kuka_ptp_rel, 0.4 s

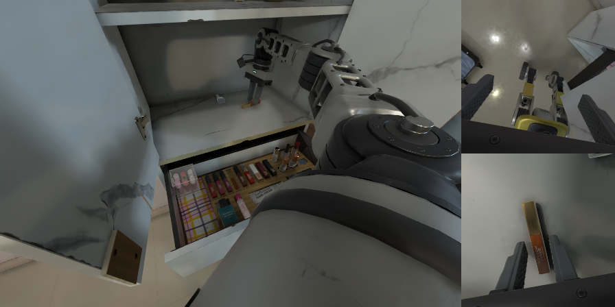R joints 88 68 -83 38 -85 95 78, 432 -615 996, 5 17 -98, 95 -30 0, 29. L joints 138 36 -101 89 -50 108 -119, 385 165 1270, 0 -2 -100, 9 -100 2, 110. Torso joints 438. Base. Head -50 45. Camera 92 -62 1314, 45 -54 -71, -77 -64 0

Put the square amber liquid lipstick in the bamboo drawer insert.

R: PTP_REL {A1 -0.76, A2 0.02, A3 -0.01, A4 0.03, A5 0.38, A6 -0.65, A7 -0.09}
